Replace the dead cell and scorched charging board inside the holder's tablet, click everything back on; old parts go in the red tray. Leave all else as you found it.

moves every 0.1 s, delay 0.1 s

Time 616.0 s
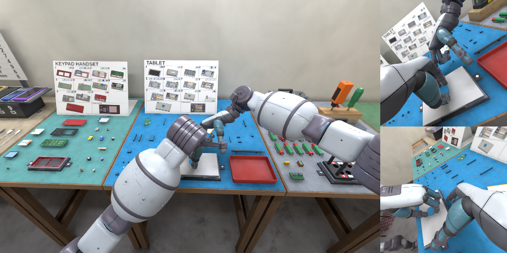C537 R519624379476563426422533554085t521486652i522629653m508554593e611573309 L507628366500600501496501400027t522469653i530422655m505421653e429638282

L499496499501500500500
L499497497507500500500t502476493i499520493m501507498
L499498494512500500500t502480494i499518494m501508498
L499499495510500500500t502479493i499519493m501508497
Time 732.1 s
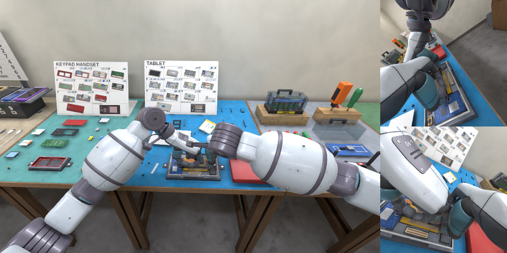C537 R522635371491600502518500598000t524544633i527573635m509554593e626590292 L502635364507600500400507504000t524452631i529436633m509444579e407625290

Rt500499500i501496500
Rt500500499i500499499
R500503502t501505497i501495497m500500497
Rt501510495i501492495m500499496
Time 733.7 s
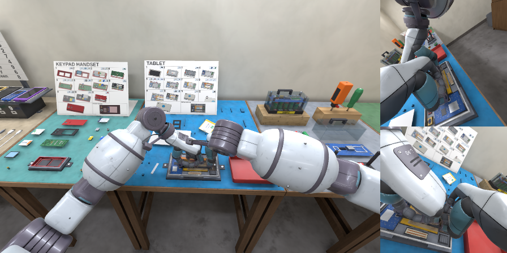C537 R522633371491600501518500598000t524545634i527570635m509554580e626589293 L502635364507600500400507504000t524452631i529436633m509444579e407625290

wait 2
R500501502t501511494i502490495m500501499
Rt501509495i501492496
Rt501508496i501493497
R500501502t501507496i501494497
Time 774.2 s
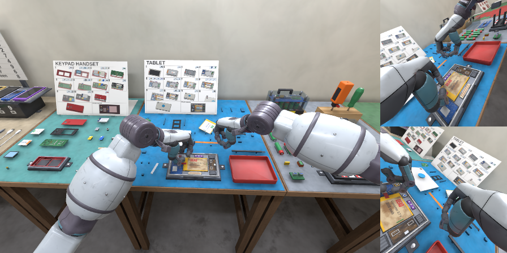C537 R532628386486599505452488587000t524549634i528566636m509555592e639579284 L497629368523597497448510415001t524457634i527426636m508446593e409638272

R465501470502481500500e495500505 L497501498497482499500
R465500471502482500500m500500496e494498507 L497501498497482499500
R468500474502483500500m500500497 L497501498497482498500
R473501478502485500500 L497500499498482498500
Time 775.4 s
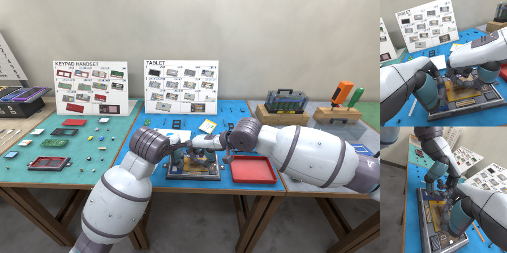C537 R510634368484599505422484561000t524549633i528565635m509555586e634583287 L494632367529596504510501401001t524457634i527426636m508446593e422647264

R500512500t501502499i501498499
R500515500t501504498i501496498m500500499
R500515500499500500500i501495498m500500496
hold
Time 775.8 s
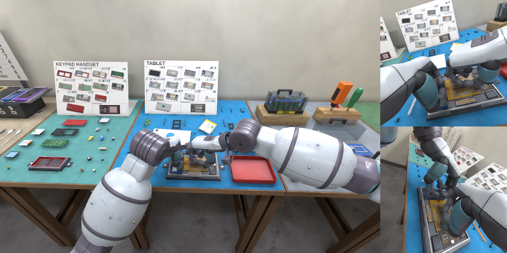C537 R510635369484599505422484561000t524550631i528565634m509555585e634584288 L493633368530595505510502401001t524457634i527426636m508446593e422648264

Rm500500496
Rm500501497
Rt501504500
Ri501495499m500501498
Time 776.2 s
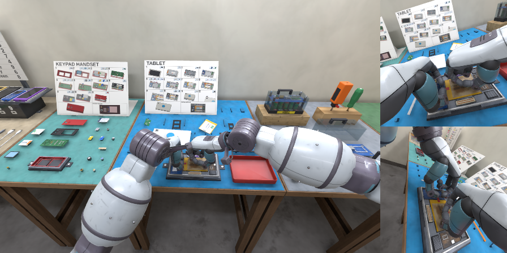C537 R510635368485599505422485561000t524550631i528565634m509555581e634584288 L494633367530595505510502401001t524457634i527426636m508446593e422648264

hold
L500500501
Ri500495498
hold
hold
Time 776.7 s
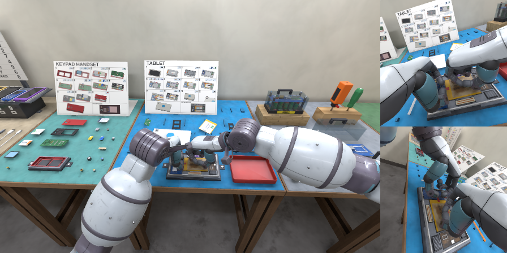C537 R510635369485599505422485561000t524550631i529565634m509556579e634584288 L493632367530595505510502401001t524457634i527426636m508446593e422648264

R501514501
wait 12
L500505502
L500509502
L500510502
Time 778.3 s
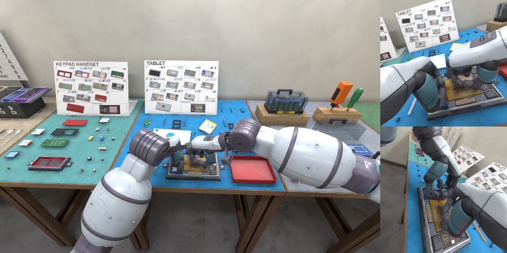C537 R510635368485599505422485561000t524550631i528565634m509556579e634584288 L494633367530595505510502401001t524457634i527426636m508446593e422648264

L500508501
L500505501
Lt500501500
Lt500499500i500502500
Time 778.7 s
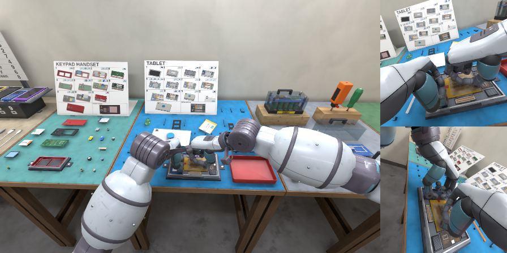C537 R510635369485599505422485561000t524550631i528565634m509556579e634584288 L494635367530595505510502401000t524456633i527426636m508446593e422648262

Lt500496501i500505500
Lt500496501
Li500500499
Lt500499499i501503498
Lt500496497i501506496m500500497
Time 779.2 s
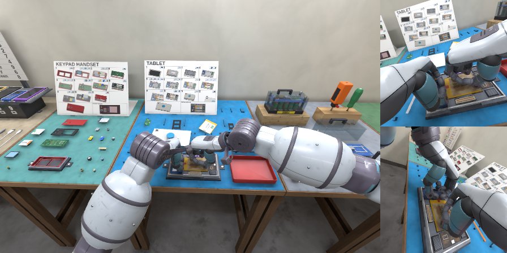C537 R510635369485599505422485561000t524550631i528565634m509556579e634584288 L493635367530595505510502401000t524454633i527428636m508446593e422648262

L501504503t501493496i502509496m500501496
Lt501492496i502509495
Li502509496m500500496
L501502502m500500496
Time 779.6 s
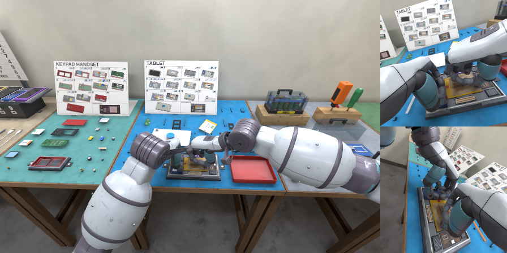C537 R510635369485599505422485561000t524550631i528565634m509556579e634584288 L493635367530595505510502401000t524454632i528429635m508446589e422648262

L501501502m500500496
L501500502m500500496
L501499502
L501498502t501491496i501509495m500500496
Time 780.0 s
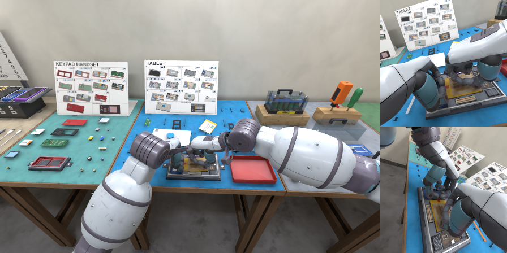C537 R510635368485599505422485561000t524550631i528565634m509556579e634584288 L493635367530595505510502401000t524454633i528430635m508446585e422648262

L501498501
L500498501i501510495m500499497
L500499502
hold
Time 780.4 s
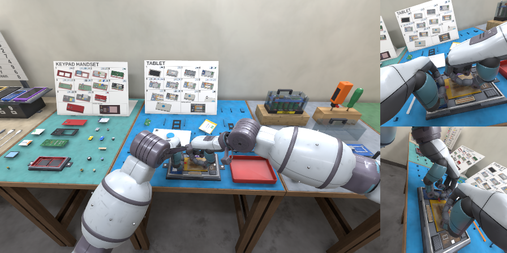C537 R510635368485599505422485561000t524550631i528565634m509556579e634584288 L494633367530595505510502401000t524454633i527430635m508445580e422648263

Lt501493497i501506497m500499498
Lt501495498i501504498
hold
hold
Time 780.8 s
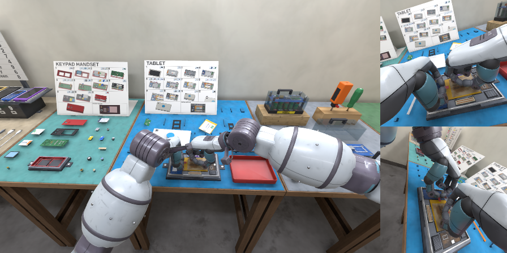C537 R510635368485599505422485561000t524550631i528565634m509556579e634584288 L494633367530595505510502401000t524454633i527430635m508444578e422648263

hold
hold
L500501502t501497498i500503499m500500501
Li500502499m500500502
Lm500501503
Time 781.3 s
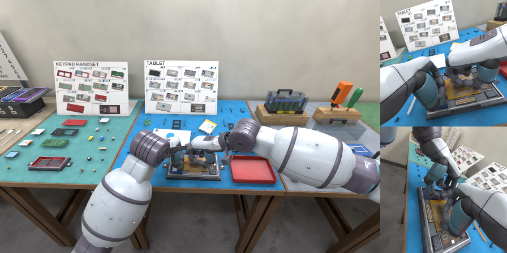C537 R510635368485599505422485561000t524550631i528565634m509556579e634584288 L494633367530595505510502401000t524454633i527430636m508444578e422648263

Lt500498499m500501504
Lm500501504
hold
Lm500500502
